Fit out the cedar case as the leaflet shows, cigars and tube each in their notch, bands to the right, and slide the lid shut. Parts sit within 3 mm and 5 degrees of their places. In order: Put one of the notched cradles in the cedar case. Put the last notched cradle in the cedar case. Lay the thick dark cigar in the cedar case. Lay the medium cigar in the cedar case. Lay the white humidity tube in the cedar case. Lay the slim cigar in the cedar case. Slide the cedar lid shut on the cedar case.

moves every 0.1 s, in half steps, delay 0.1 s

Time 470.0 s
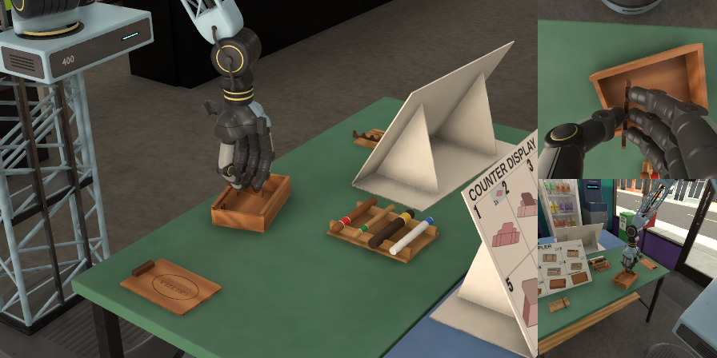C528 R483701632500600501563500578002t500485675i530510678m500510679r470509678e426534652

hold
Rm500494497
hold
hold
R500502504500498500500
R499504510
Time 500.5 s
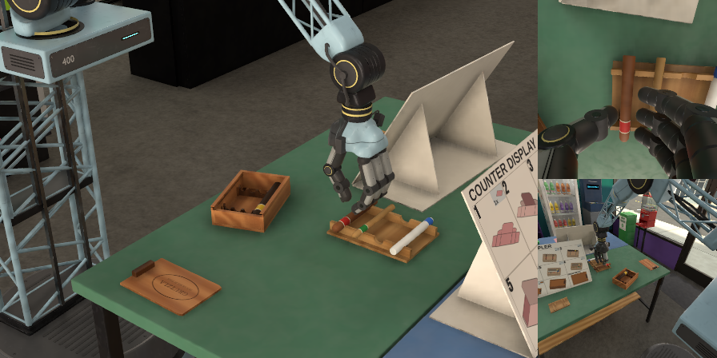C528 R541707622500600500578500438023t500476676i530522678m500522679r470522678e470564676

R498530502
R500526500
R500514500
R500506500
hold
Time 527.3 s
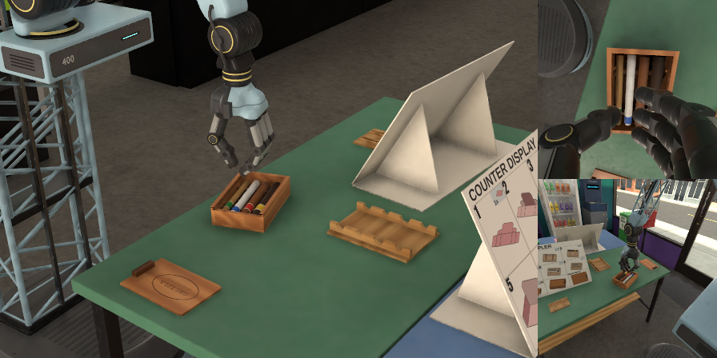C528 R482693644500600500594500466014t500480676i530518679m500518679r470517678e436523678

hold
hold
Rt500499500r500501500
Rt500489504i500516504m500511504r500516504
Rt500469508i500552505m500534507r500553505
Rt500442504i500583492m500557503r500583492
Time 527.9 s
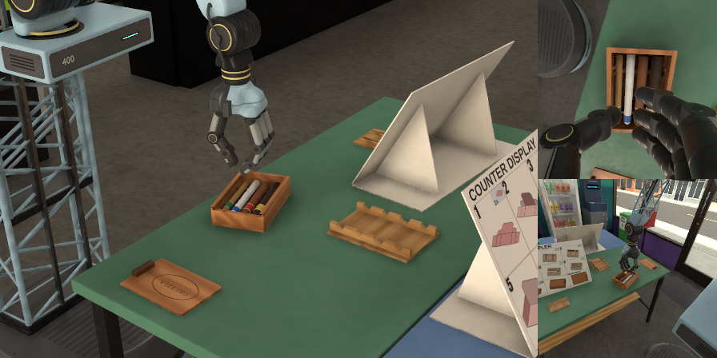C528 R482693644500600500594500466018t500478677i530521680m500520679r470521679e436523678

Rt500441498i500584477m500560496r500584477
Rt500453492i500556475m500541493r500556475
Rt500475493r500521488
Rt500488496i500511491r500512491
Rt500495498
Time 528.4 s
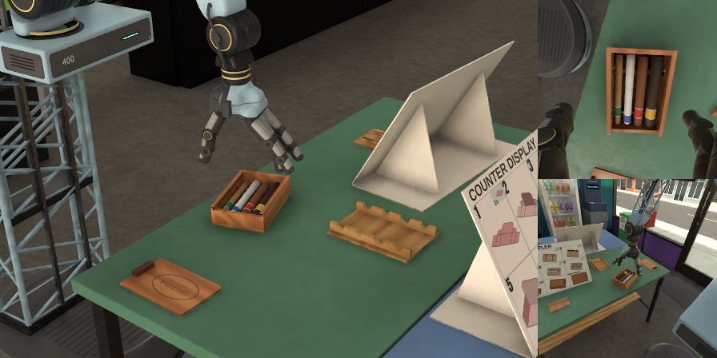C528 R482693644500600500594500466152t500411677i530621661m500589679r470618662e436523678

R498500498t500499499m500499500
R491498487500502500500t500501500m500498501
R482498474500504498500t500505502i500497503m500490503r500498502
R473500464500506498500t500501500i500501499m500498500r500500499
R467500459500506498500t500504499i500501499m500496499
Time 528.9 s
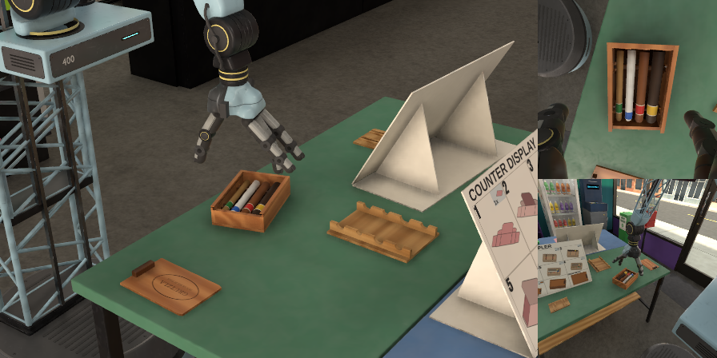C528 R480693642500600500594500465152t500410677i530624658m500586679r470624657e434523676

R468500457498506498500t500506499m500496498
R466500457498508498500t500509499m500492499
R466500455498508498500t500510499m500491499
R468498455500506498500t500509499m500496499
R468498455500506498500t500507500m500496500
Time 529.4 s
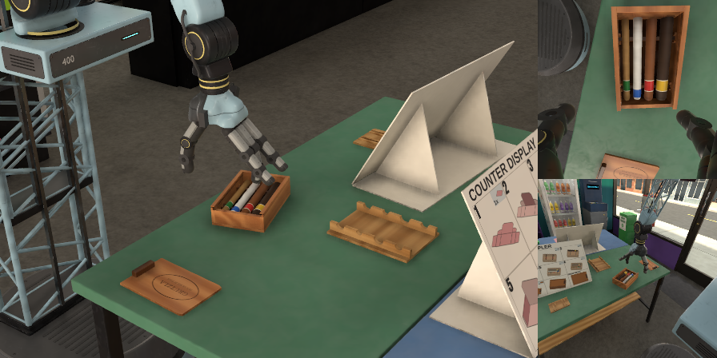C528 R471693631502600499591498459132t500420676i530622659m500576678r470620662e429523670

R468500457498508498500t500506500m500494500
R468502457498508498500t500507500m500491500
R468502457498506500500t500507499m500489500
R466502455498506500500t500507499m500489500
R468502457498508498500t500507499m500494500
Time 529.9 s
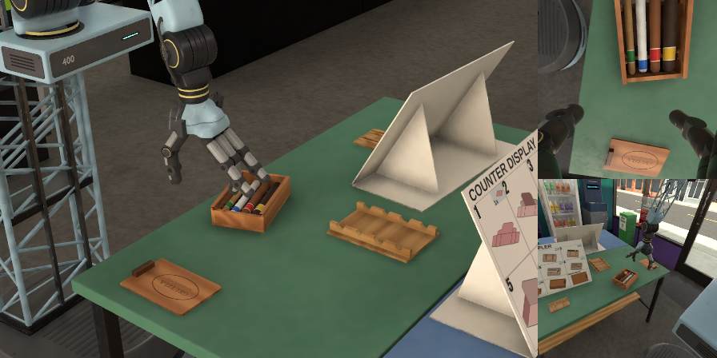C528 R463693619504600498589496454111t500431676i530622659m500565678r470619662e423523663

R467502459498508498500t500507500m500495500
R466504457500506498500t500507500m500494500
R468504457500506498500t500508500m500491500
R466504455498508498500t500509500m500489500
R468504457498508498500t500508500m500488500
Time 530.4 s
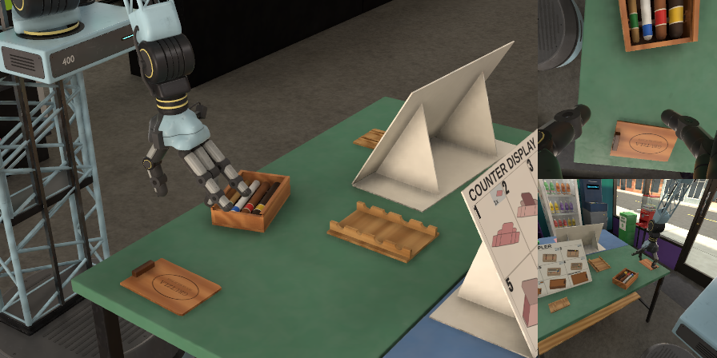C528 R454694607505600497585494448088t500442676i530622659m500553678r470619662e415525655

R467506459498506498500t500507500m500489500
R468506457498506498500t500507500m500489500
R468506457498508500500t500509500m500495500
R468504457498508500500t500511500m500495500
R468506457498506498500t500512500m500494500
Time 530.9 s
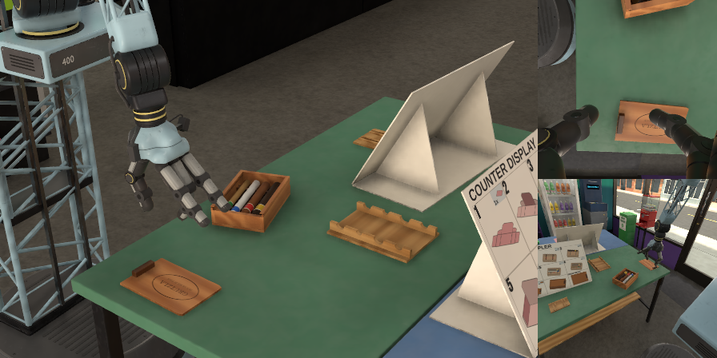C528 R446695597507600496582492443064t500451676i530622659m500539678r470619662e411526650

R466506457498506498500t500512500m500491500
R468508457498506498500t500512500m500489500
R469516457498508498500t500512500m500489500
R471526461t500512500m500495500
R478532474498504500500t500505500m500495500
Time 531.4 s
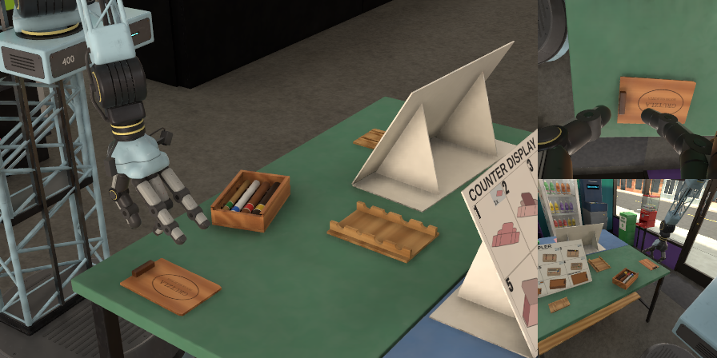C528 R437698585508600494578490438033t500470676i530622659m500526678r470619662e404531641

R491532487t500505500m500497500
R498522498t500503499i500501498m500493498r500504496
R500508500500500500500t500501500i500502498m500499500r500505495
Rt500503499m500496499r500505495
Rt500508498i500501499m500490497r500503498
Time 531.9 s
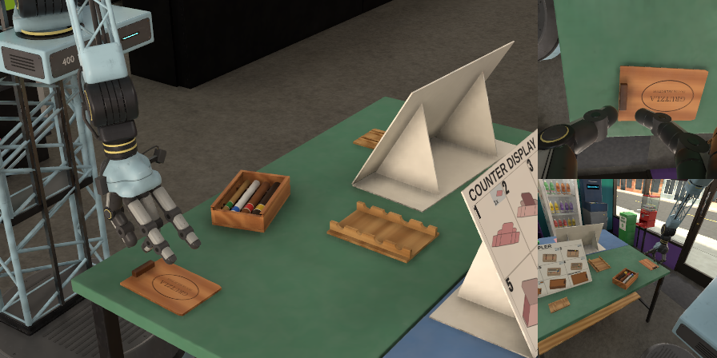C528 R435704582508599493577490437021t500475675i530621661m500520677r470619662e405534638

Rt500501500i500504496m500499500r500506495
Rt500499501i500505496m500504502r500505496
R500506500i500505496r500504497
R502516500i500505496m500504501
R502528502i500501499
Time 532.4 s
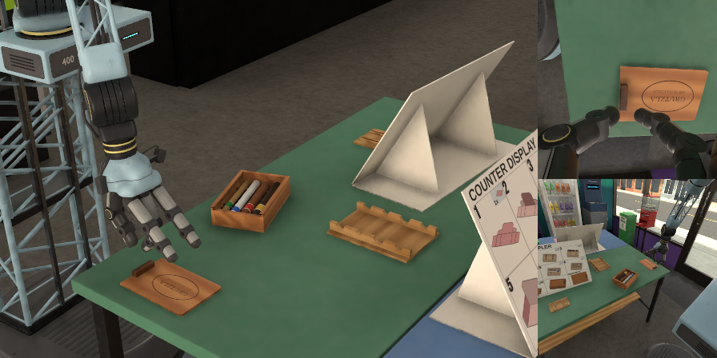C528 R435704582508599493577490437020t500477676i530624658m500520678r470624657e405535638

R502536502
R502538500
R502536500
R500532500
R500526500
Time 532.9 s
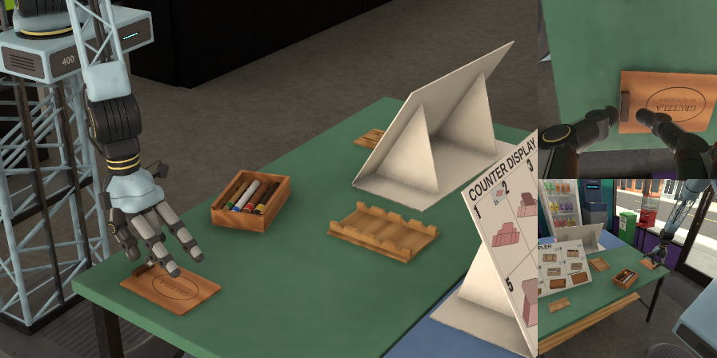C528 R436714582508599494577490437021t500477676i530624657m500521678r470624658e407542633

R500520500
hold
R500502502
Rt500502500m500498500
Rt500505500m500495500
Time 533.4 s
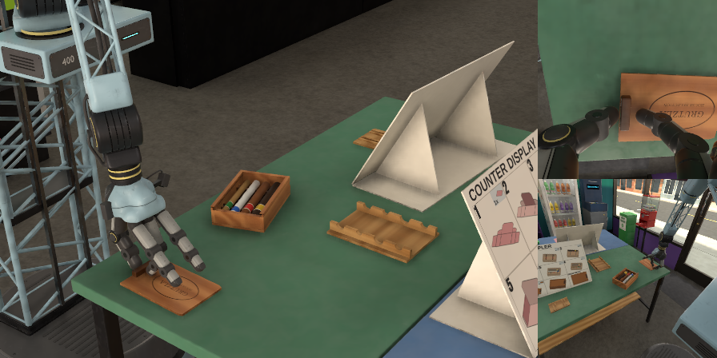C528 R436717582508599494577490437021t500477676i530624657m500521678r470624658e408544631

hold
Rt500505500m500495500
Rt500499500m500495500
Rt500499500m500495500
Rm500495500
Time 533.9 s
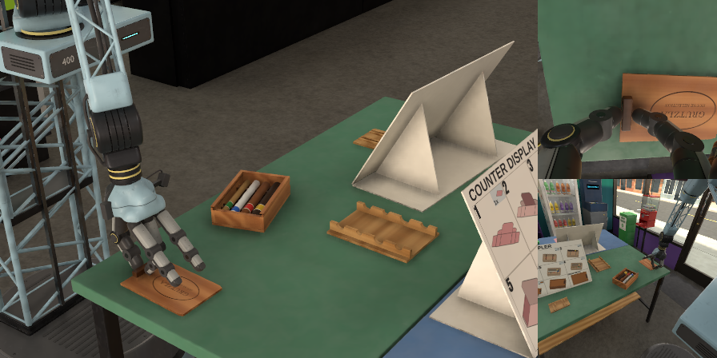C528 R436717582508599493577490437012t500481676i530624657m500516678r470624658e408544632

Rt500507497i500499501m500491496
Rt500519492i500496504m500475487r500497502
Rt500530485i500493506m500461475r500493505
Rt500531484i500491507m500459473r500491507
R500498500i500491507m500458473r500493505
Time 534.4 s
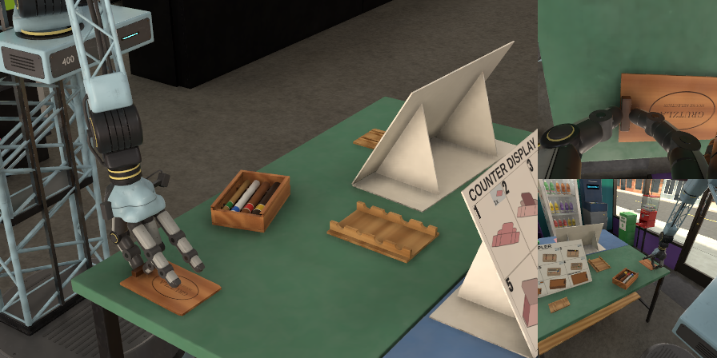C528 R436717582508599493577490437006t500483675i530618663m500512677r470615665e407544631

R500484500i500494505r500497502
R500470500i500497502r500499500
R500456500r500501499
R500450500i500498501
R502444500500496500500i500497502
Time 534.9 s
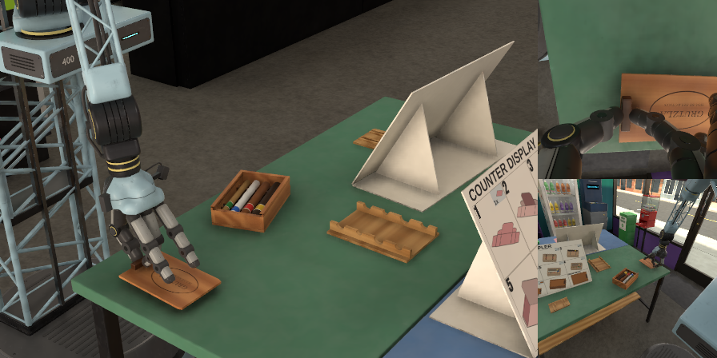C528 R436712582508599493577490437006t500483675i530609670m500512677r470604673e406540634

R506442501500488500500
R516454503500468500500i500496502r500505497
R526470506500448500500i500498501
R532484505500436498500
R534490505500432498500i500497501e473506484
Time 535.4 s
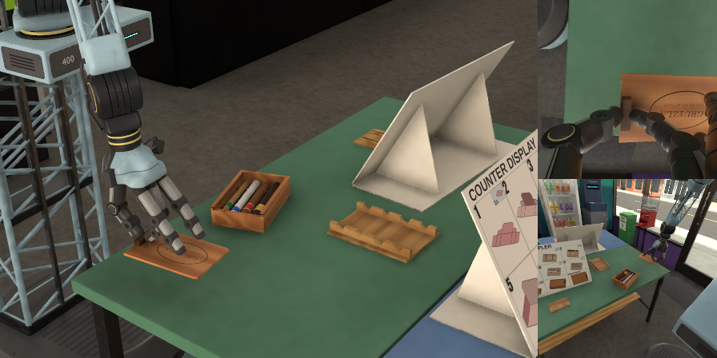C528 R439699583509599495589489455006t500483675i530604672m500512677r470605672e401532639

R534494505500432498500e477512482
R538494507500432500500e476514480
R536494507500430500500i500495502e474516476
R536494505502430498500e476518476
R536496507502432498500i500495502e480522474
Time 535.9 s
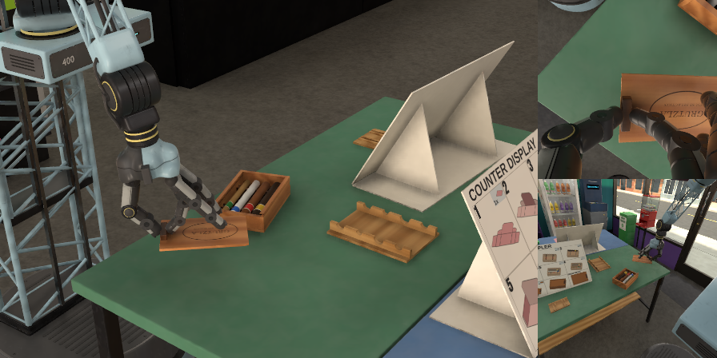C528 R449697585511599502597489522006t500483675i530599674m500512677r470608671e394536633

R536494507502432498500
R536492507500432498500
R534496507500434498500
R532506505500440500500
R526518504502452500500
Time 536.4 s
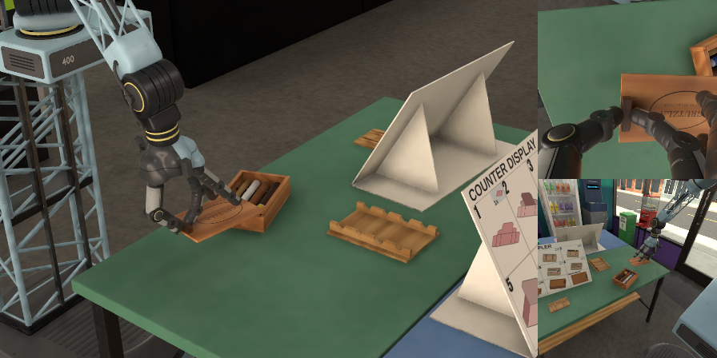C528 R457696586509599509570487570006t500483675i530595676m500512677r470608671e391540629

R518526502502472500500
R506530502500488498500
R500518502
R500508502
R500500500500502500500
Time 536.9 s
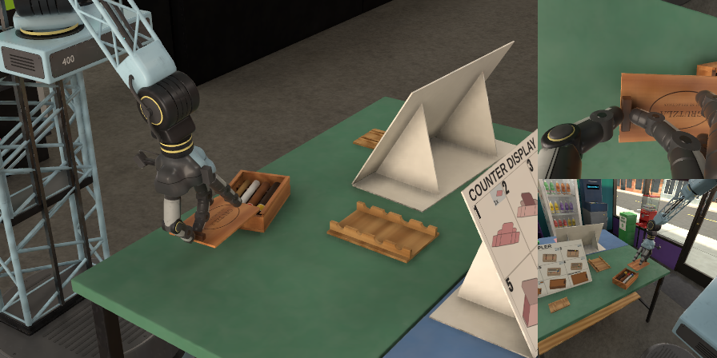C528 R461702587507599511551487585006t500483675i530595676m500512677r470608671e392547624

R500500500
hold
R502504500
R502510502
R500514502498500500500
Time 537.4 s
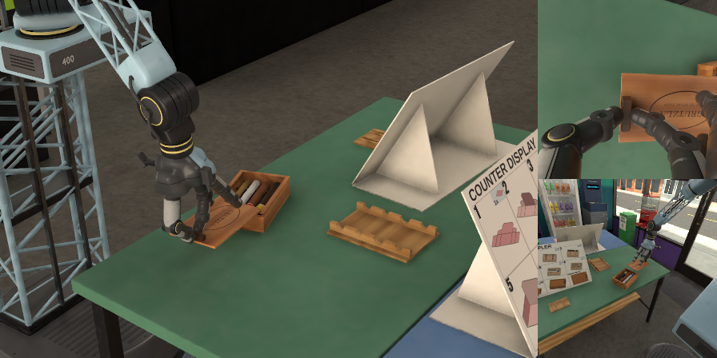C528 R461702587507599511551487585006t500483675i530595676m500512677r470608671e393548624

R500516502
R500518500
R502520498
R504512498500494500500
R508504501500486500500
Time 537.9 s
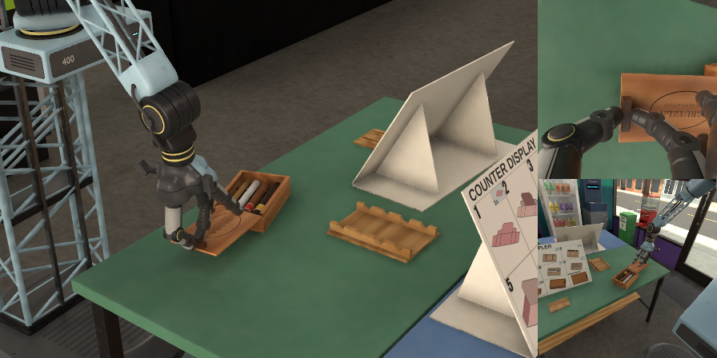C528 R461706587507599510551488585006t500483675i530595676m500512677r470608671e394550623

R512500499500484500500
R516500499500484500500
R518500502500486500500
R520498504500486500500
R518500506502488500500
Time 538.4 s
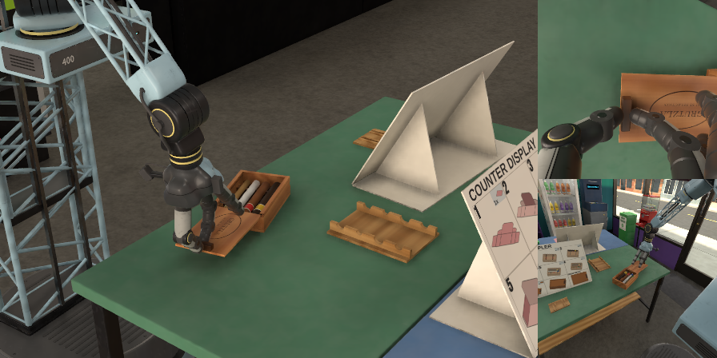C528 R465707587505599511539488591006t500483675i530595676m500512677r470608671e396553621

R517502509502492500500
R513502515502494502500
R513500517
R507500513
hold
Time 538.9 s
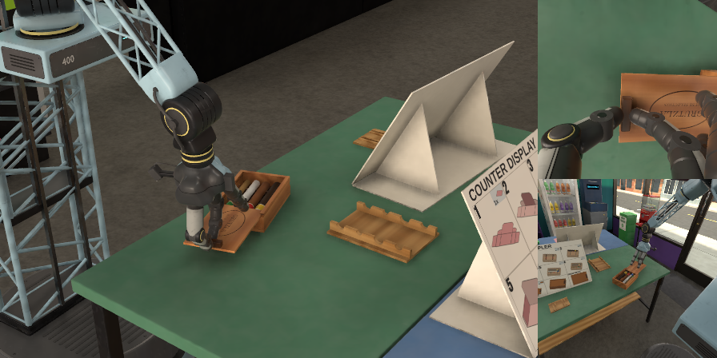C528 R468707590504599513533487593006t500483675i530595676m500512677r470608671e398554621

hold
hold
R505498514
R508498529t500522489m500467481
R509496533t500508497m500488495
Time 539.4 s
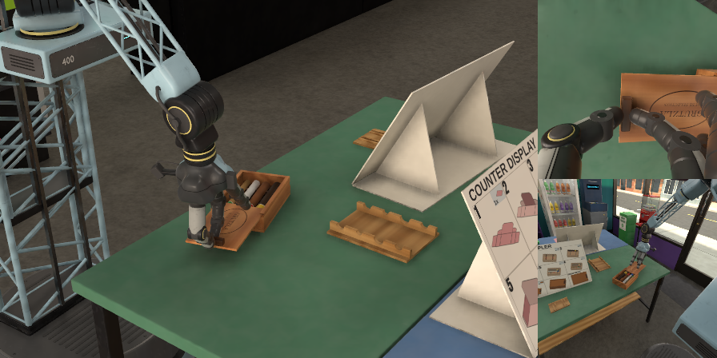C528 R469707593504599513533487593006t500483675i530595676m500512677r470608671e400552622

R508496527t500499500m500500501
R508498523m500500499
R510498525t500499500m500500499
R513498533m500500499
R515498541t500498500m500502500
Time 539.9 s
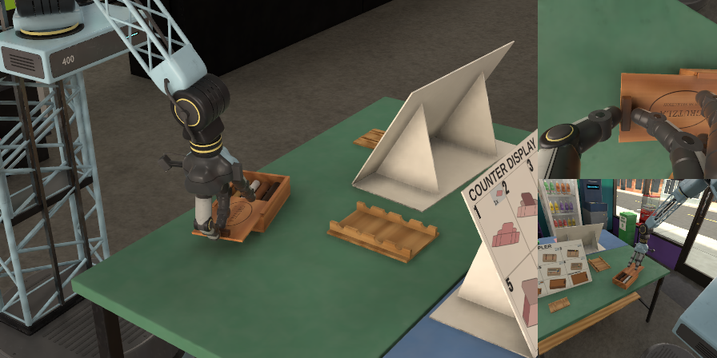C528 R472707600504599512533487593011t500481675i530595676m500515677r470608671e402550625

R518500552t500497500m500503500
R521500558
R521500564t500498499m500501500
R521498562
R519500558
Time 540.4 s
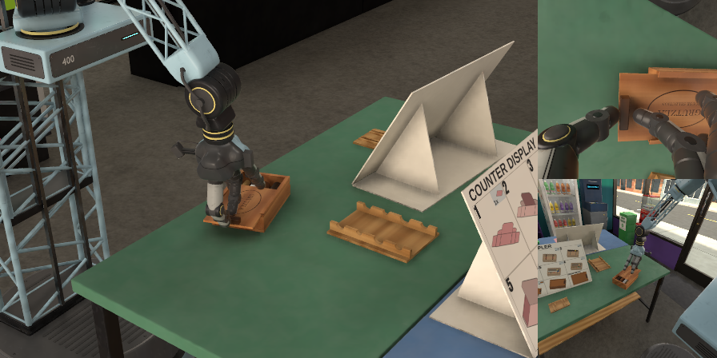C528 R476707614504599512534487593016t500478675i530595676m500517678r470608671e407547629

R518500550t500501500
R513500535t500501500
R508498525
R506500519
R507500517
